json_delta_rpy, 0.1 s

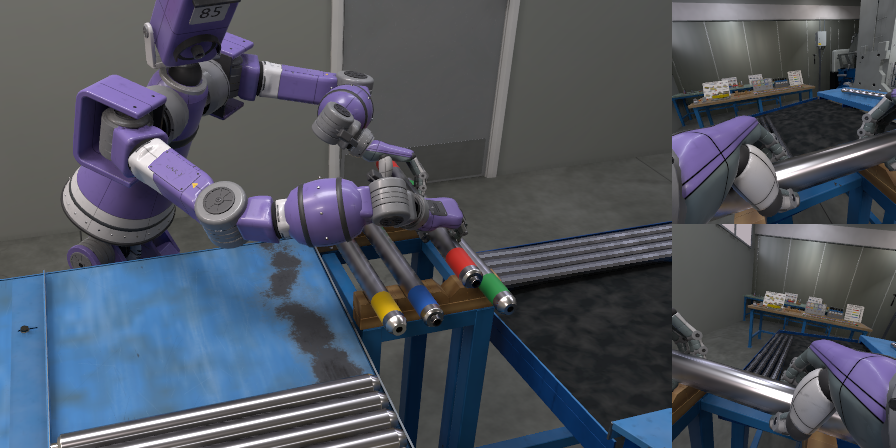R 678 -66 1048, -11 48 -87, 77 59 23, 28, tips 13 24 124, 21 69 125, 4 66 125, -13 63 122. L 584 54 1050, 47 -27 -84, -77 -60 -24, 29, tips 14 -23 125, 21 -68 125, 4 -65 125, -13 -60 121. Base. Camera 987 -1385 1843, -32 80 -50, 93 38 2

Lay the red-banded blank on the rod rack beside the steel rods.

{"right": {"position": {"x": -4.3, "y": 11.6, "z": 1.8}, "rotation": {"roll": 0.4, "pitch": -1.0, "yaw": -3.7}, "grip": 0.14}, "left": {"position": {"x": 2.8, "y": 16.6, "z": 2.5}, "rotation": {"roll": 0.6, "pitch": -0.8, "yaw": -3.3}, "grip": 0.14, "thumb": {"thumb_x": -0.2, "thumb_y": -1.2, "thumb_z": -0.7}, "middle": {"middle_x": -0.6, "middle_y": -1.1, "middle_z": 0.1}, "ring": {"ring_x": 0.7, "ring_y": -1.3, "ring_z": 1.0}}}
